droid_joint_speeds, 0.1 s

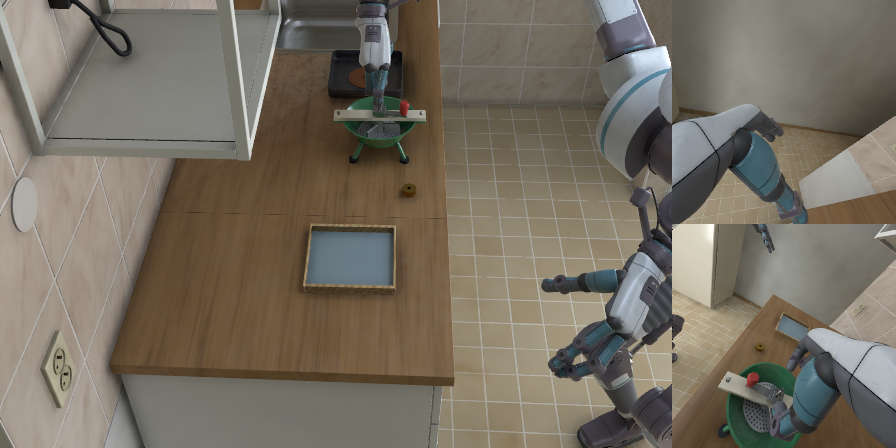R joints 42 135 -28 99 -5 65 94, 540 -573 147, -5 3 -100, 54 84 0, 36, tips 22 19 141, 23 97 141, 9 54 91. L joints 15 123 47 144 -112 75 -10, 622 199 219, 67 -46 -58, -45 -88 17, 119, tips 21 14 152, 30 -130 154, 6 -130 154. Torso joints 275. Base. Camera 1248 831 1216, -28 -67 -68, -91 41 -3

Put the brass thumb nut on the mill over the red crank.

[0.00, 0.00, 0.00, 0.01, 0.00, 0.00, 0.00, 0.70, 0.008, 0.006, -0.010, 0.000, 0.000, 0.000, 0.000, 0.000, 0.000, 0.00, -0.01, 0.00, 0.00, 0.00, 0.00, 0.00, 0.00, 0.000, 0.000, 0.000, 0.000, 0.000, 0.000, 0.000, 0.000, 0.000, 0.000, 0.000, 0.000, 0.00]
